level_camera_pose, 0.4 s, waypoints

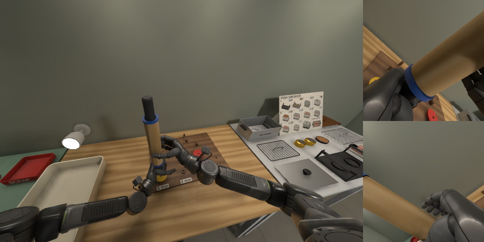R -103 378 336, -99 -12 -9, -9 -3 100, 70, tips 15 5 124, 21 89 126, 4 89 125, -13 90 122, -27 91 109. L -54 523 372, 87 4 50, 50 -4 -87, 13, tips -13 -8 119, 20 -36 71, 6 -35 70, -9 -31 66, -20 -30 63. Base. Head -15 36. Camera 647, 0 59 80, 100 0 0
R474595334401488491491497600070t500500500i500500500m500500500r500500500l500500500 L487631343587504550550496413013t500500500i500500500m500500500r500500500l500500500 B500500500 E500500

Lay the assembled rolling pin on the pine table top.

R474595334401488491491497600031t500517500i500483500m500482500r500482500l500483501 L487630343587506550550496413014i500499497m500498497r500498496l501497497
